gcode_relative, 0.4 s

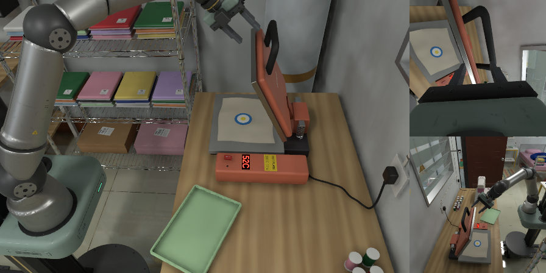R 600 413 1211, 67 7 -74, 74 -16 65, 56. Camera 593 -431 1644, -12 70 -71, 99 10 -7

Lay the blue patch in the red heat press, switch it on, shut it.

G91 G1 X61.2 Y30.1 Z-14.1 A-4.0 B-2.9 C8.5 S56.4
